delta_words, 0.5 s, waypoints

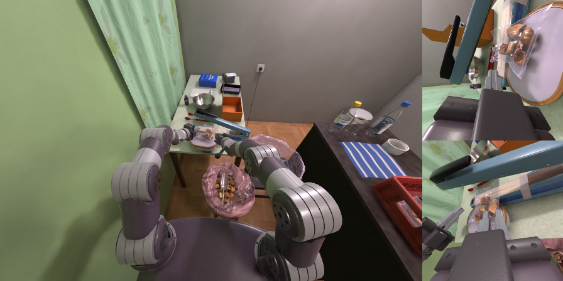R 45 652 616, -29 48 83, 87 48 2, 14. L -93 647 687, 46 42 78, -17 90 -39, 0. Base. Head 5 48. Camera 1496, 0 74 67, 100 0 0

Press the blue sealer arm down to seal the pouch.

R left 47 down 23 near 23 tipaway 1 ccw 6 tipright 23 L right 1 up 46 near 15 tipaway 4 ccw 24 tipright 7 open 3 B500500500
